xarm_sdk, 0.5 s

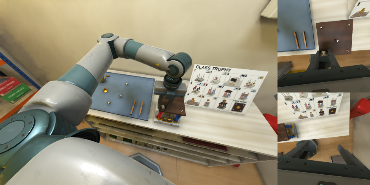R 527 -373 355, 0 0 -100, 0 -100 0, 128. L 434 47 167, 0 0 -100, 32 -95 0, 34. Head 28 49. Camera 125 35 605, 58 31 -75, 47 -88 0
right.set_servo_cartesian([527.1, -372.6, 355.2, -179.9, 0.1, 0.0])
right.set_gripper_position(850)
left.set_servo_cartesian([433.6, 47.0, 167.3, -179.8, 0.1, 18.7])
left.set_gripper_position(223)
head.move(27.8, 48.7)

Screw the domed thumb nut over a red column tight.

right.set_servo_cartesian([527.1, -372.5, 355.0, -180.0, 0.1, 0.0])
left.set_servo_cartesian([433.5, 47.2, 167.0, -179.8, 0.0, 93.9])
